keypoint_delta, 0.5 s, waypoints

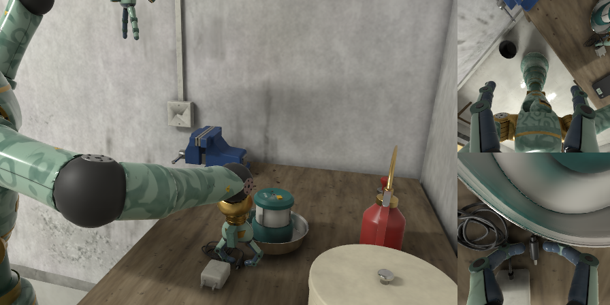R 25 418 593, 8 100 5, 95 -7 -30, 17, tips 0 -14 83, 0 14 85. L -220 15 873, 0 100 0, 48 0 -88, 83, tips 0 50 96, 0 -49 97. Camera 416, 0 31 95, 100 -1 0

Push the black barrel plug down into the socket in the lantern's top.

R500502500513500496488501503t500505501i500492500 L501500500
